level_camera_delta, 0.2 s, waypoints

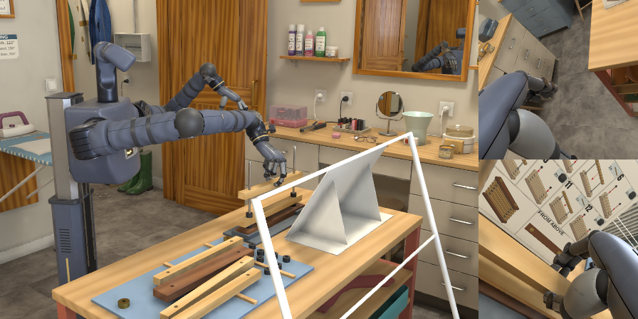R 116 533 1683, -9 99 -11, 77 0 -64, 22, tips 15 28 124, 22 65 126, 6 65 125, -11 43 56, -22 42 51. L -32 409 2193, 0 100 0, -99 0 14, 96, tips 15 12 123, 21 -106 124, 4 -106 125, -13 -107 122, -28 -104 102. Base. Camera 687, 0 26 97, 100 0 0

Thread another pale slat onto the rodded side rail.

R500513500500500500485t504527490i498484495m499487495r500500500l500500500 L500500500 B500500500
